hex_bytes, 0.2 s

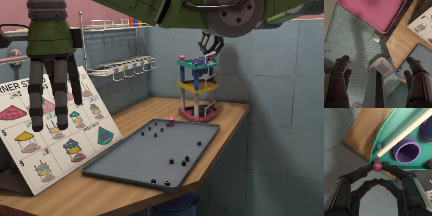R 208 142 1409, -10 95 29, -93 2 -36, 19, tips 18 -19 146, 18 17 146, -18 7 143, -18 -6 143. L -182 140 517, 0 100 0, -10 0 99, 126, tips 18 74 147, 18 -74 147, -18 -74 147, -18 74 147. Base. Camera 409, -1 27 96, 100 4 0

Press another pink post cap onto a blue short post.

800800800800800800D528007E78058008127FE8008178078007E9807800800800800800800000800800800800800800800800800800800800800800800
